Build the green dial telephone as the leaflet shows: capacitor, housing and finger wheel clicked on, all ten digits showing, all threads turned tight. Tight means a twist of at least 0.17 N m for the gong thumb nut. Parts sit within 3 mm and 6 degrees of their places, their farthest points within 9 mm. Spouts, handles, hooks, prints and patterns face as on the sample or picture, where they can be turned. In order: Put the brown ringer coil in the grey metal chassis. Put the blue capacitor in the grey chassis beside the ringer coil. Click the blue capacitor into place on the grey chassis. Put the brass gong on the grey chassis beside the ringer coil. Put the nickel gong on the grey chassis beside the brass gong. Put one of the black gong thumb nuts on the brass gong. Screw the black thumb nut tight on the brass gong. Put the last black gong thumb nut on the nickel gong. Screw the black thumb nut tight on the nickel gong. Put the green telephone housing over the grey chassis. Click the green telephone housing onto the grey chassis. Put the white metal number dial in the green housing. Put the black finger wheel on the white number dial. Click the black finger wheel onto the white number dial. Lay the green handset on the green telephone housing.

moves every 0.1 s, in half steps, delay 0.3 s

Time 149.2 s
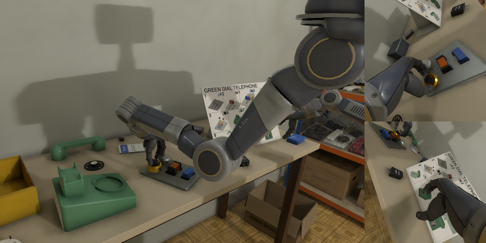C520 R601594487480593529407472524063t514507625i524585625m506586626r491540566l479539559e681573409 L479609446500600500455500411037t515479624i524428625m506427625r490460566l479461560e523568377

hold
L502498498502498500500t500497500i500503500m500503500
Lt500493499i499503500m500504499r500500499l500500499
Lt500498500i500502500m500503500r499500500l500501500
Lt500492499i499503500m500504499r500500499l500500499
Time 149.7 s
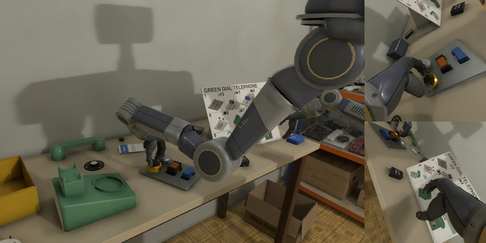C520 R601594487479593529407472524063t514507625i524585625m506586626r491540566l479539559e681573409 L479609446500600500455500411036t515478624i524428625m506428625r490460566l479461560e523569377

Lt501484496i499508499m500508498r500500498l500500498
Lt500502500i500500501m500499500r500500501l500499500
L502498500t500505501l500500501
Lt500508501
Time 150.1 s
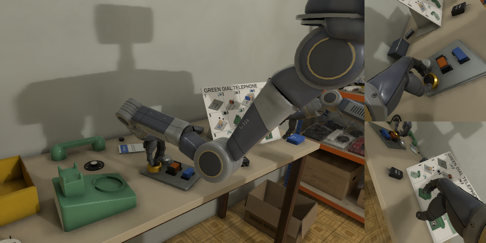C520 R601594487479593529407472524063t514507625i524585625m506586626r491540566l479539559e681573409 L479609446500600501456501410023t515471624i523433625m506433624r490460565l479461559e523569377

Lt500504501i500498500
Lt500501500
L500498498t500499500
hold
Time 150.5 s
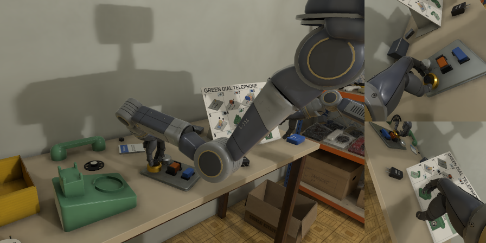C520 R601594487480593529407472524063t514507625i524585625m506586626r491540566l479539559e681573409 L480609446500600501456501410031t515476624i524431626m506430625r490460566l479461560e523569377

L500498500t500495500i500506500m500504500
L500498500498500500500t500495500
Lt500495500i500506500m500504500
Lt500496500i500507499m500504500
Lt500501500i500506500m500504500
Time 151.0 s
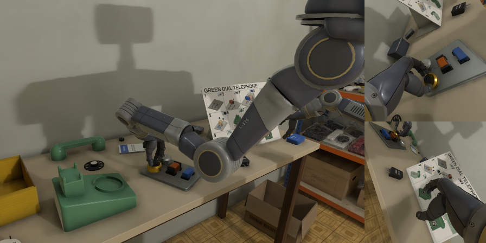C520 R601594487479593529407472524063t514507625i524585625m506586626r491540566l479539559e681573409 L479609446500600500456500410027t515474624i523433626m506432625r490460566l478461560e523568377

Li500501500m500504501
Lm500504500
Lm500505500
Lt500497499i500503499m500501499
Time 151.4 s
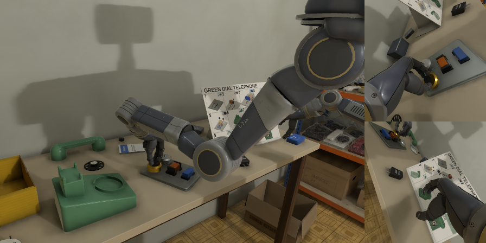C520 R601594487479593529407472524063t514507625i524585625m506586626r491540566l479539559e681573409 L479609446500600500456500410021t515473625i524438626m506437625r490460566l478461560e523568377

Lt501486497i499509498m500505498r500499498l500500499
Lt502477493i498513496m500510495r500500497l501500497
Lt502476493i498513496m500511495
Lt502479493m500510495r500500497
L502498500500502500500t503479493i498514495r500500497l501500497
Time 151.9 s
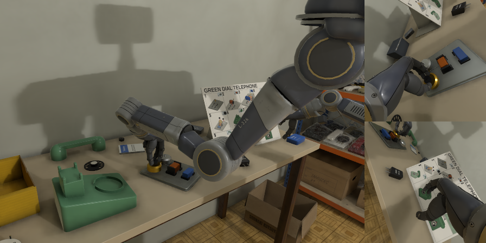C520 R601594487479593529407472524063t514507625i524585625m506586626r491540566l479539559e681573409 L479609446500600500456500410017t515471624i524439626m506440625r490460565l478461559e523568377

hold
Lr500500497
Lm499510496r500500497l500500498
hold
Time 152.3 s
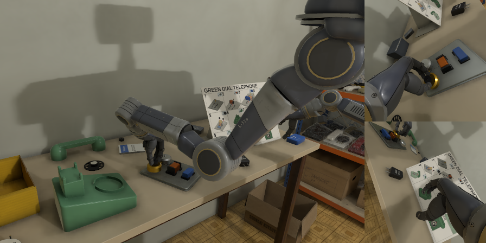C520 R601594487480593529407472524063t514507625i524585625m506586626r491540566l479539559e681573409 L479609446500600500455500411016t515471624i525440626m507441625r490460561l479461555e522568377

Lr500499497l500499498
L502502498500502500500
L502506498500504500500
L502512498500512500500t503477492i497514495r500499499l500499499
L502516498500524500500t504474490i496516494m499511495
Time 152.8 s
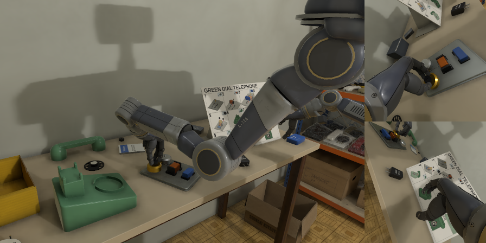C520 R601594487480593529407472524063t514507625i524585625m506586626r491540566l479539559e681573409 L479609446500600500455500411016t515471624i525440626m506441625r490460558l479460553e522568377

L502516498500532500500t504471488i496517493m499512494r499499499l500499499
L502514498500536500500t503470488i496518493r499499499l500499499
L502512498498536500500m500510495
L502512498498536500500t500470488m500509496r500498499
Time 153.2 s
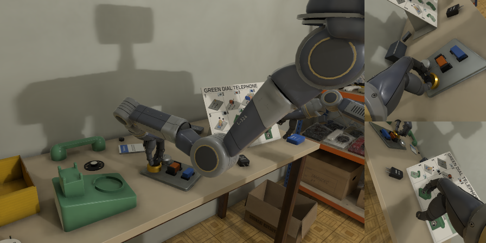C520 R601594487479593529407472524063t514507625i524585625m506586626r491540566l479539559e681573409 L479610447500600501444500417015t517471624i524439626m506442624r490459557l478459552e519565380

L502512498500536500500
L501512496500536500500
L501512496498530500500t495470488m500507497
hold
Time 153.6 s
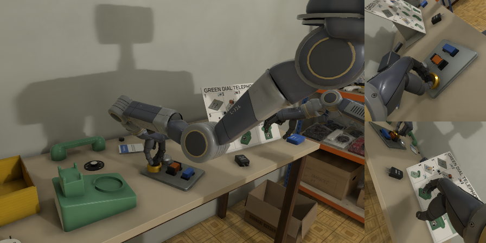C520 R601594487479593529407472524063t514507625i524585625m506586626r491540566l479539559e681573409 L479610447500600501424500435014t521470624i523438626m506445624r490458556l478458551e513558384

Lt492471488m500505497
hold
Lt490470488
hold
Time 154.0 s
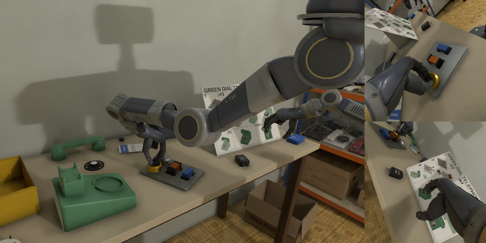C520 R601594487479593529407472524063t514507625i524585625m506586626r491540566l479539559e681573409 L479610447500600500414500448013t523470624i522438626m506446624r490457556l478458551e511554387

hold
Lt489471488
hold
hold
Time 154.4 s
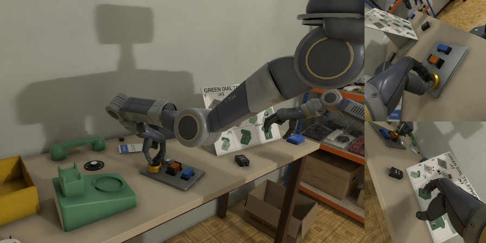C520 R601594487479593529407472524063t514507625i524585625m506586626r491540566l479539559e681573409 L479610447500600501415500448014t522470624i522438626m505445624r490457556l478458551e511554387

L500500498500500500500
Lt490471488m500505498
Lt490471488i498521492
hold
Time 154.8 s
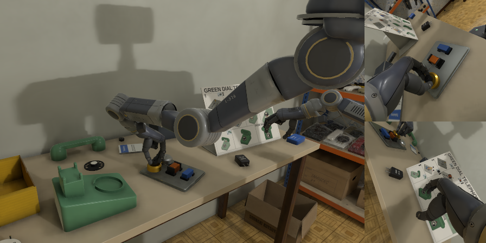C520 R601594487479593529407472524063t514507625i524585625m506586626r491540566l479539559e681573409 L479610447500600501415501448014t519470624i523438626m505445624r490457556l478458551e511554387

L502498498500500500500
hold
Lt495472488i496519492m501509496
hold
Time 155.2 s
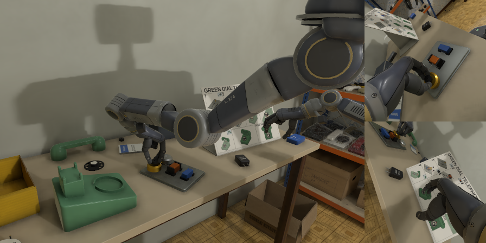C520 R601594487479593529407472524063t514507625i524585625m506586626r491540566l479539559e681573409 L479609447501600501415501447014t515470624i524438626m505443624r490457556l478458551e511554387

hold
Lt497484495i498511497m500505498
Lt500498500i500501500m499501500
Lt500501500i500499500m499499500
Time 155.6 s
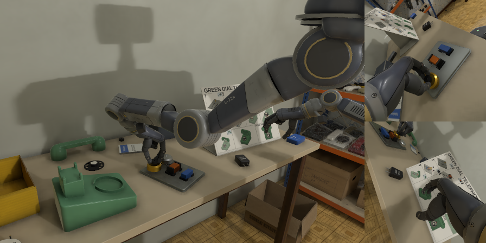C520 R601594487480593529407472524063t514507625i524585625m506586626r491540566l479539559e681573409 L479609447501600501415501447014t513469624i524438626m506442625r490457556l478458551e511554387

Lt499502500i500498500m500497500
Lt499503499i500497499m500496499
Lt499506499i500493499m500490500r500501502l500501501
Lt501506500i499493499m501489500r500502504l500502504
